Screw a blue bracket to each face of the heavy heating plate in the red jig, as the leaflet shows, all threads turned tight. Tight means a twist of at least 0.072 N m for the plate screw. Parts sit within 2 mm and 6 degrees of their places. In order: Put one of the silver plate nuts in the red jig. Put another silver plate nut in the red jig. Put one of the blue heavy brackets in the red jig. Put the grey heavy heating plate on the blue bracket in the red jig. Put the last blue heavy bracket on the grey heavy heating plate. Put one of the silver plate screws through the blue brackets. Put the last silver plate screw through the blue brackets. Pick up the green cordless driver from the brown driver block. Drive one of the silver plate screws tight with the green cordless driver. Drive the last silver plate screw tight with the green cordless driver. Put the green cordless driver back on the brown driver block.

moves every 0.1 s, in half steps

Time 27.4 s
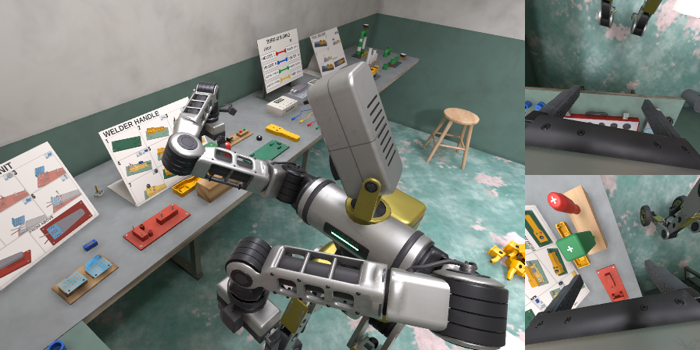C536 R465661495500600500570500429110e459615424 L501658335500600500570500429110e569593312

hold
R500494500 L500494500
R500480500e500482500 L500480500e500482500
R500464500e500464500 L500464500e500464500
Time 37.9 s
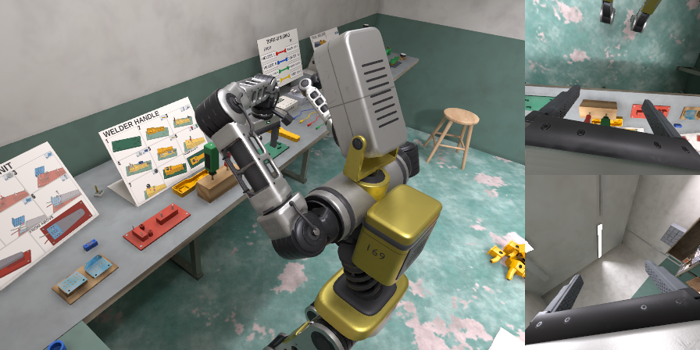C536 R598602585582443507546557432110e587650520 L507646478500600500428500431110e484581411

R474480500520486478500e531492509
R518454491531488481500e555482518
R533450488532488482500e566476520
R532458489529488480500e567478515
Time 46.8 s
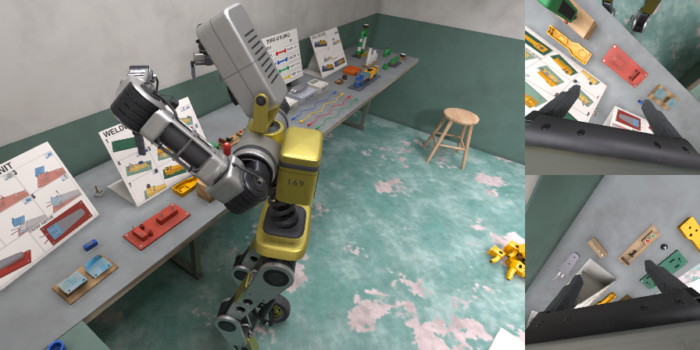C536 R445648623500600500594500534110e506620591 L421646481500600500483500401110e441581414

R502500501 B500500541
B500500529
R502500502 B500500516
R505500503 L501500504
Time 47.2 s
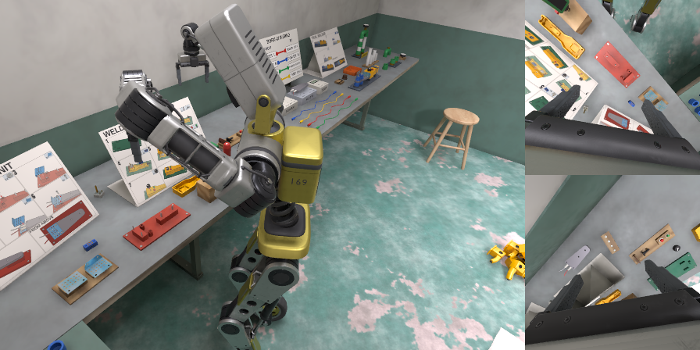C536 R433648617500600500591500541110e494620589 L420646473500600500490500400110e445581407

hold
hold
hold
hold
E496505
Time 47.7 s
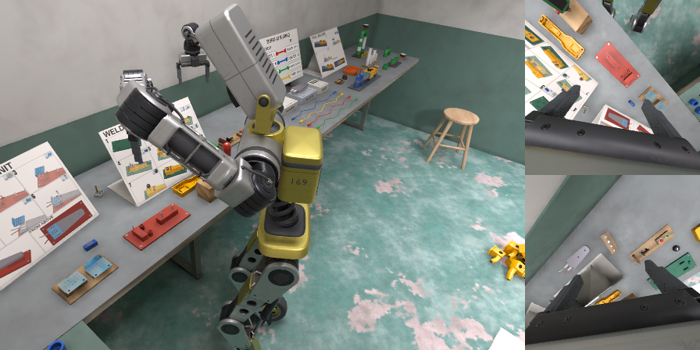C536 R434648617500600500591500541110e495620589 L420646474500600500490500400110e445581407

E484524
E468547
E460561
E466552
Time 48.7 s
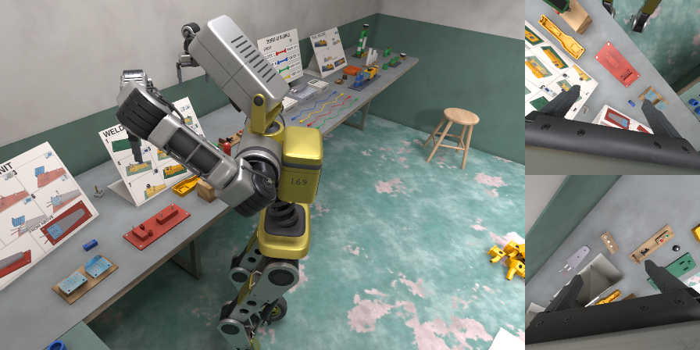C536 R434648617500600500591500541110e495620589 L420646474500600500490500400110e445581407

R498502501500502500460 L500500496
R491510499500514500460 L502500478500494500500
R481526496500526500460 L504498454500486500500
R481552496500526500460 L505498428500478500500
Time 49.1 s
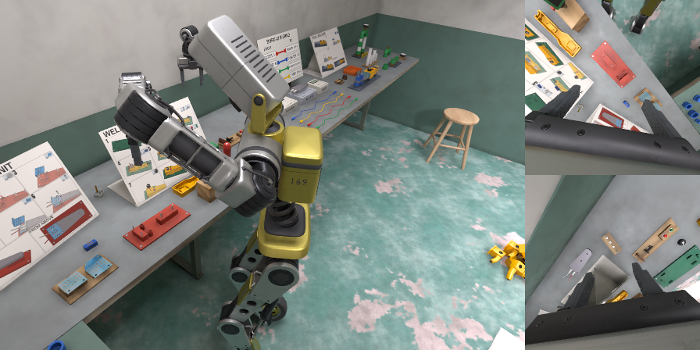C536 R431652617500600499596500529052e494621589 L420646467500600500497500400110e446580402

R488578496502518499460 L506498410500474500500e525486420
R496592500502510499489 L509498400500472500500e534488414
R498596501500504500500 L510498398500470500500e538496413
R498598501 L508498398499470498500e538504415
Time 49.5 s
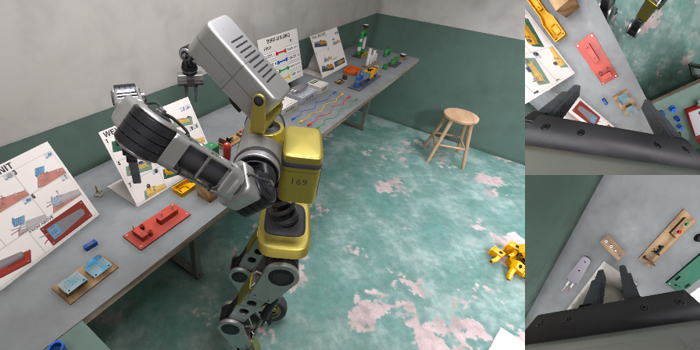C536 R430672617500600500597500523026e496626590 L422645445499600501519501402110e453578384

R500598500 L508498398499472498500
R500598500 L508498398497472499500e533528413
R500598500 L509498400498470501500e530546410
R499594498 L508500398498470501500e533554413
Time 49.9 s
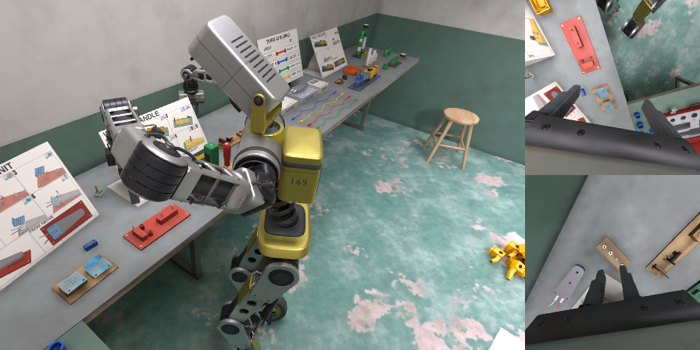C536 R430694617501600500597499523026e497631590 L424645424499600501540501408110e461584364

R500588500 L508500398499470498500e537558417
R500568500 L508498398499470498500e541562427
R500546500501502502500 L507498399498472501500e546558435
R500524500 L507498401498472501500
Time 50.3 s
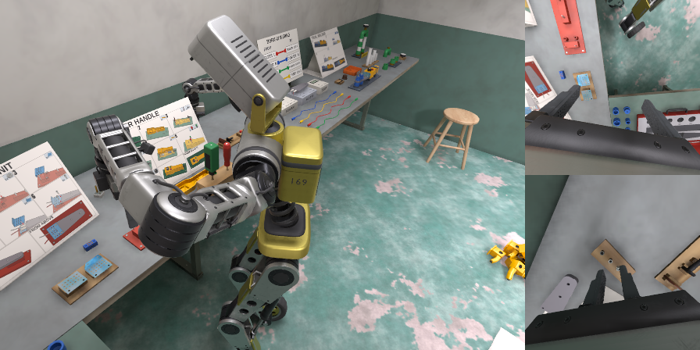C536 R430707617500600500598500522026e495634589 L426645402499600501559501419110e470597347

L508496407497474499500e540562453
L506498425497480499500e529548470
L502500448497484499500e521530481
L501498474
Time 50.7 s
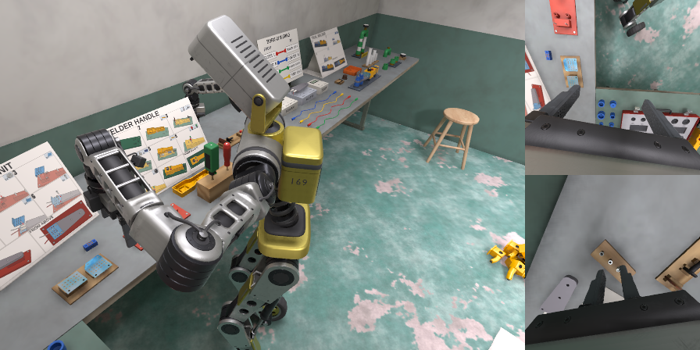C536 R430707617500600500598500522026e495635589 L427645388500600500570500428110e478607340

hold
L499500498500500500500
L500500500
hold
hold
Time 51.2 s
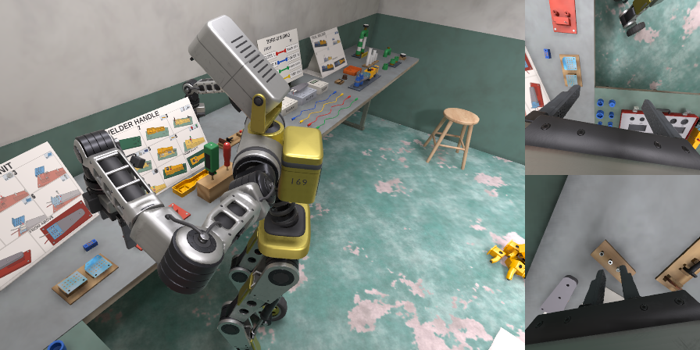C536 R430707617500600500598500522026e495635589 L427645387500600500570500429110e478608339

hold
R497516503500500500495
R494530507
R494532507499498498495
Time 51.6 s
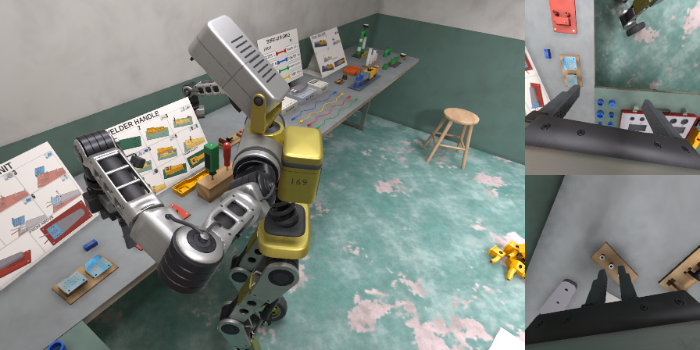C536 R430711618500600500598500522016e493636589 L427645387500600500570500428110e478608339

R497524503
R500518500
R500514500
hold
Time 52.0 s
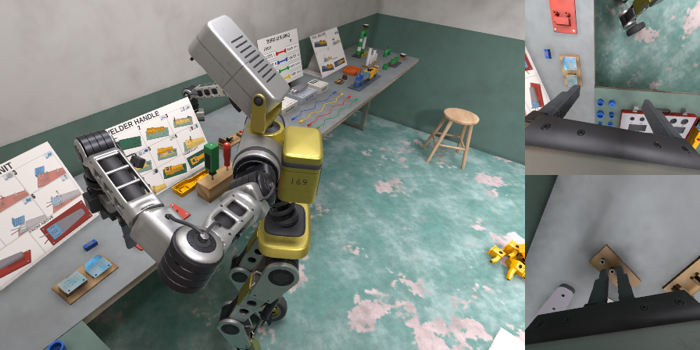C536 R429715618500600500597500523016e491638588 L427645387500600500570500428110e478608339

hold
R500500500500500500495
hold
hold
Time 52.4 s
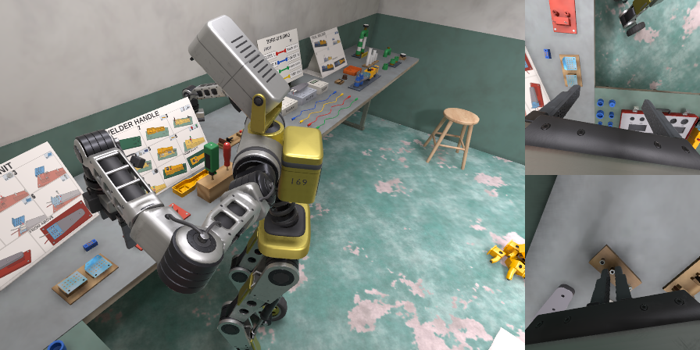C536 R429715618500600500597500523011e491638588 L427645387500600500570500428110e478608339

R500500500500500500497
hold
R500500500500500500497
hold
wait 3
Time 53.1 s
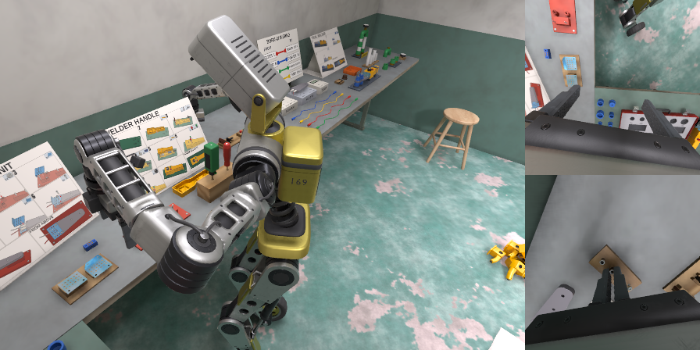C536 R429715618500600500597500523007e491638588 L427645387500600500570500428110e478608339

R500494500
R500484500
R502462499
R508440499
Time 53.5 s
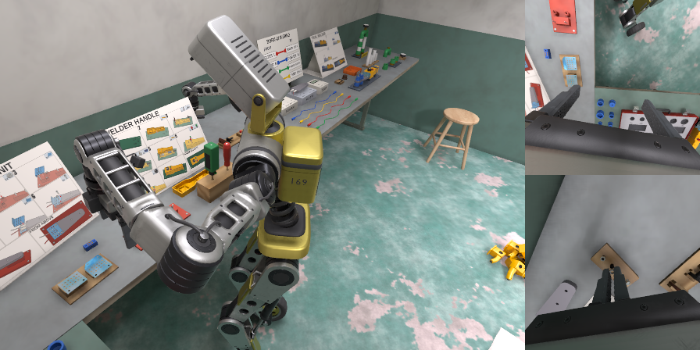C536 R430709618500600500597500523007e492636589 L427645387500600500570500428110e478608339

R531422497
R555416494
R570416486
R575420478
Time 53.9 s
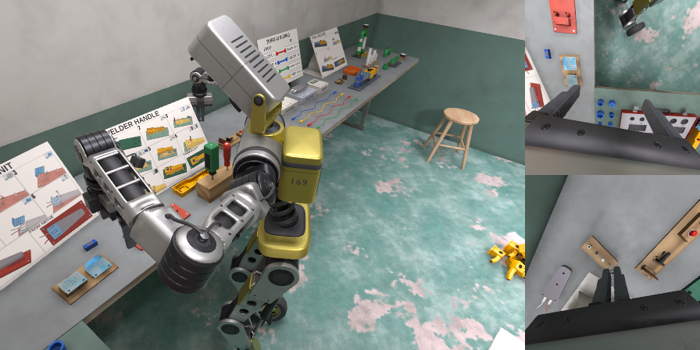C536 R442691616500600500597500523007e507631592 L427645387500600500570500428110e478608339

R573426466
R567430451
R552438429497494499500
R532450411497486499500
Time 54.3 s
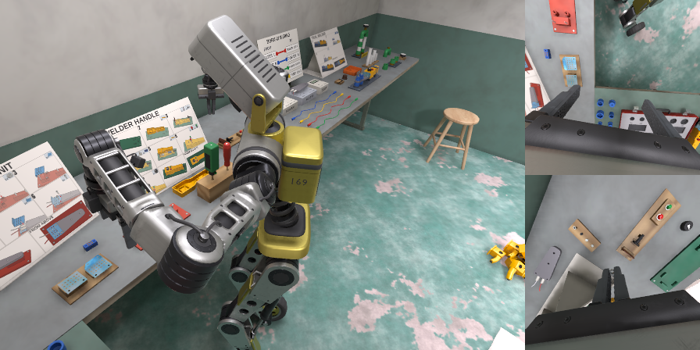C536 R454677603500600500597500526007e524628591 L427644387500600500570500428110e478608339

R510464398499478498500
R493476391499474498500
R477488389497470499500
R469494390497468499500
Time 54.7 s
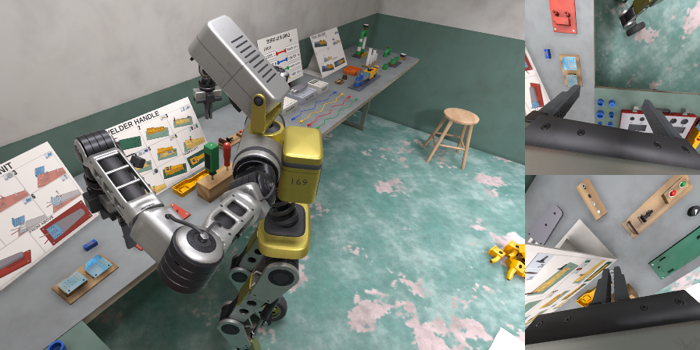C536 R452672581500600501590500544007e524628591 L427645387500600500570500428110e478608339

R464498389497468499500
R465500391497468499500
R466500393498468501500
R466500393500468500500e417494495 Le500500500
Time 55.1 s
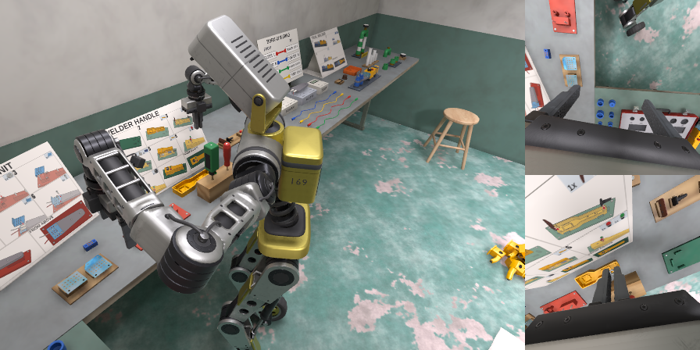C536 R446672560500600500578500562007e509629592 L427645387500600500570500428110e478608339

R465502391500468500500e408490488
R466504393498468501500e405492481
R468512392498466501500e401498471
R468516394498466501500e404500466
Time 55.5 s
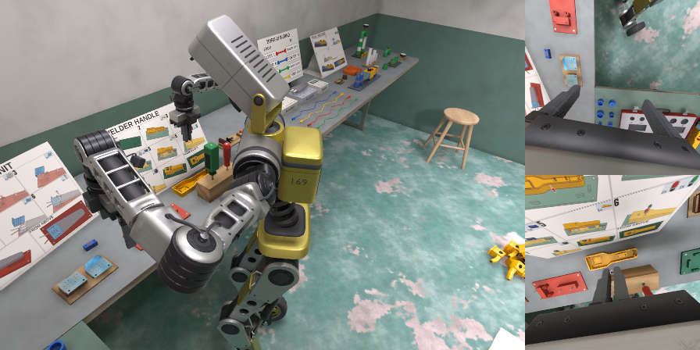C536 R438674534500600500558500582007e488627588 L427644387500600500570500428110e478608339

R470520394500464500500
R470522394500464500500
R473528395498464501500
R474532397498462501500
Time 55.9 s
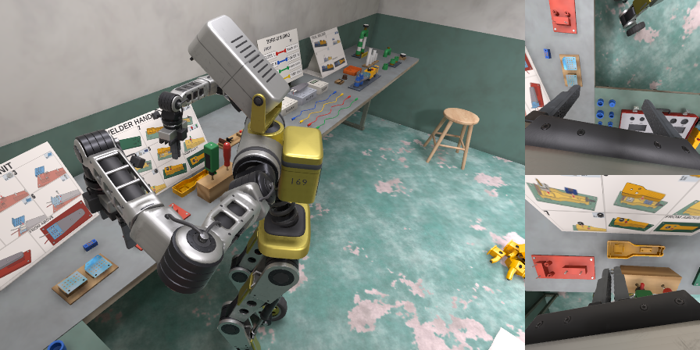C536 R432679511500600500534500594007e467629576 L427645387500600500570500428110e478608339

R476536398498460501500
R476538398498462501500e430516424
R477542400500462500500e437516419
R478544402500460500500e444518414
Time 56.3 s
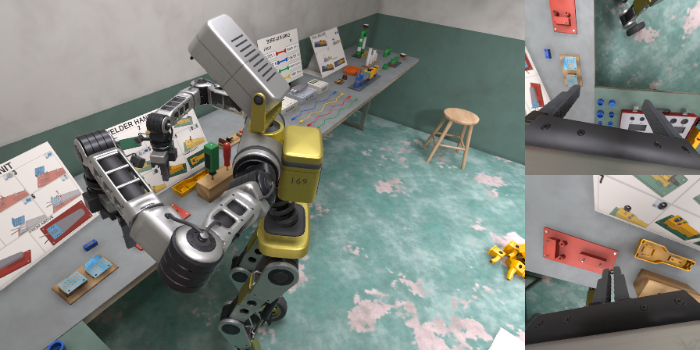C536 R426688489501600501505499600007e451632559 L427644387500600500570500428110e478608339

R479546401498460501500
R477546400499462503500
R478544402499462503500
R478546403498462501500
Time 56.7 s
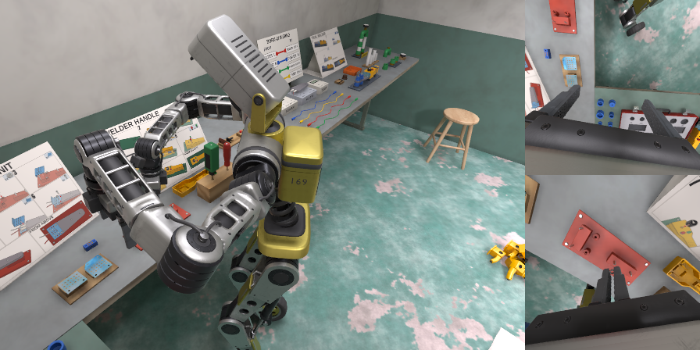C536 R422698467501600500476500597007e442637539 L427645387500600500570500428110e478608339

R480550413500464500500
R483554427500470500500
R489550459499484503500
R495544487499494503500
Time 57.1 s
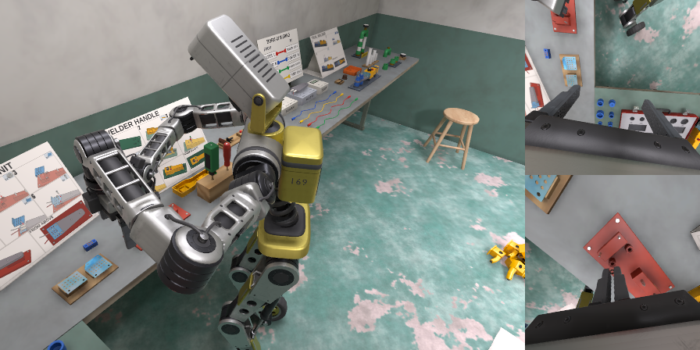C536 R419708454500600501459499591007e440643522 L427645387500600500570500428110e478608339

R498526501
hold
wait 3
R498500501
hold
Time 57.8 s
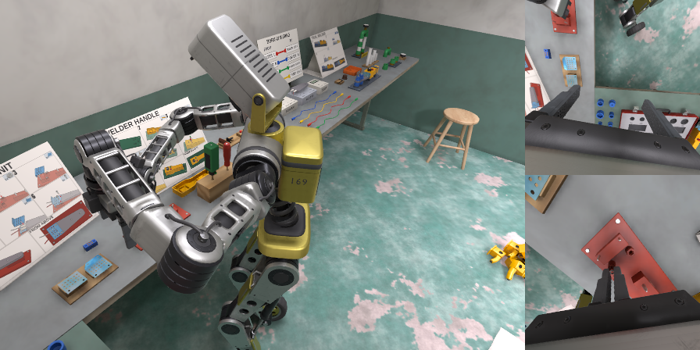C536 R419711454500600500459500591007e440645522 L427645387500600500570500428110e478608339

hold
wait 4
R500504500
R500508500
hold
